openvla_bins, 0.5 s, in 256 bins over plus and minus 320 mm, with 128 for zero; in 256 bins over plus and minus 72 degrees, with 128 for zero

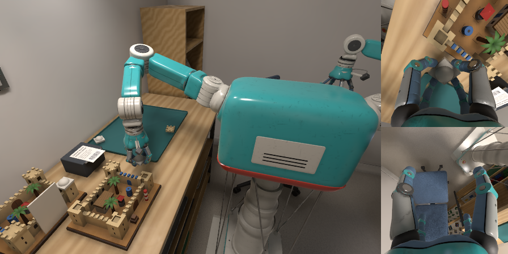R 648 -151 930, -1 84 54, -96 -16 22, 126, tips 0 -73 123, 72 0 123, 0 72 123, -72 0 123. L -190 119 758, -2 83 55, -42 49 -76, 39, tips 0 26 123, 27 0 123, 0 -26 123, -26 0 123. Base. Camera 632, 1 -84 -54

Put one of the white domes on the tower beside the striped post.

128 128 128 128 128 128 255 128 128 128 128 128 128 128 128 128 128 128 128 137 141 116 128 117 121 49 128 128 128 128 128 128 128 128 128 128 128 128 128 128 128
